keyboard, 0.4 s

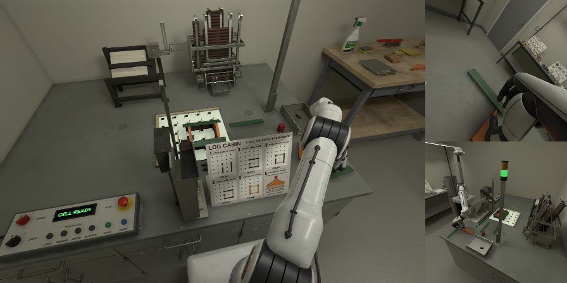R 546 803 585, -10 99 -5, 55 2 -83, 26, tips 24 33 155, 24 99 157, 9 62 106, -14 57 93, -31 55 85. Base. Head -12 47. Camera 1642, 0 73 68, 100 0 0

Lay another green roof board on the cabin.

> d52 f9 s32 i2 e13 l5
